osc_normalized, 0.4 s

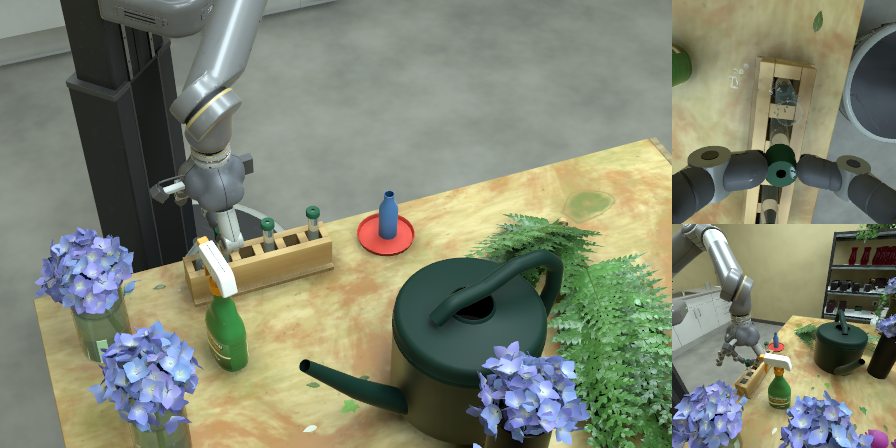R 422 -467 125, -3 3 -100, -77 64 4, 19, tips 0 -23 157, 30 103 172, 0 19 159, -30 104 172. Camera 1114 -1486 1378, -30 64 -71, 91 42 0

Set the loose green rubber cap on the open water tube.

[-0.028, -0.019, 0.057, -0.162, 0.136, -0.005, 0.95, 0.000, 0.000, 0.000, 0.000, -0.025, 0.009, 0.000, 0.022, 0.011, 0.000, -0.032, 0.015]
